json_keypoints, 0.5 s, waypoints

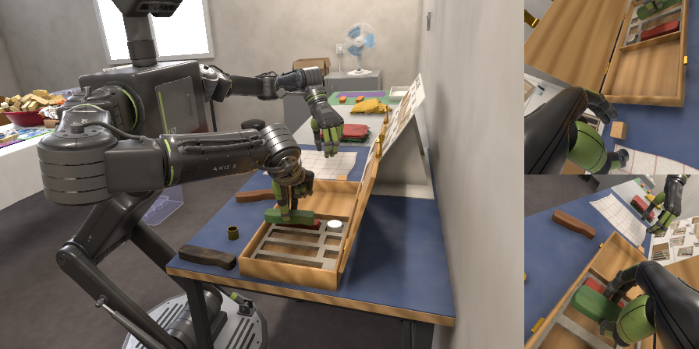R 416 -121 76, -2 9 -100, -8 99 9, 27, tips 15 25 124, 24 66 125, 7 67 125, -10 43 56, -22 42 51. L 428 217 101, 2 1 -100, -64 77 0, 45, tips 15 -17 124, 24 -77 125, 6 -77 125, -10 -40 66, -21 -39 60. Base. Camera 634 -781 446, -35 86 -37, 93 35 -9
{"right": {"points": [418.5, -131.7, 195.0, 418.1, -144.2, 73.4, 414.4, -97.9, 77.6], "thumb": [14.6, 24.9, 124.1], "index": [23.9, 66.5, 125.3], "middle": [6.6, 66.5, 125.4], "ring": [-10.0, 43.0, 55.9], "little": [-21.8, 41.6, 51.2]}, "left": {"points": [426.1, 214.8, 221.5, 407.4, 241.6, 101.5, 448.8, 191.5, 101.5], "thumb": [15.0, -16.7, 124.1], "index": [23.5, -76.5, 125.2], "middle": [6.3, -76.9, 125.5], "ring": [-9.6, -40.5, 65.7], "little": [-21.5, -39.2, 59.7]}, "base": [0.0, 0.0, 0.000]}

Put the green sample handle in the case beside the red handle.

{"right": {"points": [425.2, -133.6, 173.1, 425.3, -138.6, 52.2, 424.4, -107.3, 55.0], "thumb": [15.6, 39.9, 120.1], "index": [22.9, 59.4, 123.3], "middle": [6.4, 59.4, 123.2], "ring": [-10.4, 42.6, 55.8], "little": [-21.2, 40.8, 51.8]}, "left": {"points": [426.2, 214.6, 221.7, 407.4, 241.3, 101.7, 448.9, 191.1, 101.7], "thumb": [15.1, -16.5, 124.2], "index": [23.5, -76.6, 125.2], "ring": [-9.6, -40.5, 65.8], "little": [-21.3, -39.2, 59.8]}, "base": [-0.1, -0.1, 0.000]}
